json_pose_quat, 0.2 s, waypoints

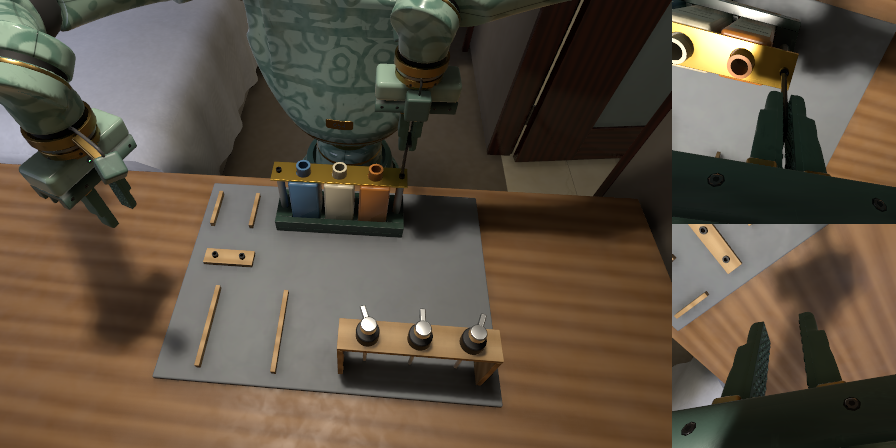R 562 -230 245, 1 -1 -100, 96 -27 1, 25. L 352 140 221, 0 0 -100, -10 99 0, 4. Base. Camera 853 119 695, -57 -11 -82, -17 99 -1
{"right": {"position": [0.562, -0.230, 0.245], "rotation": [0.006, 0.798, 0.603, 0.003], "gripper": 0.025}, "left": {"position": [0.352, 0.140, 0.221], "rotation": [0.002, -0.052, 0.999, -0.001], "gripper": 0.004}, "base": [0.000, 0.000, 0.000]}

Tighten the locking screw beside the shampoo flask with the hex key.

{"right": {"position": [0.562, -0.229, 0.245]}, "left": {"position": [0.351, 0.140, 0.216], "rotation": [0.002, -0.039, 0.999, -0.001], "gripper": 0.000}}
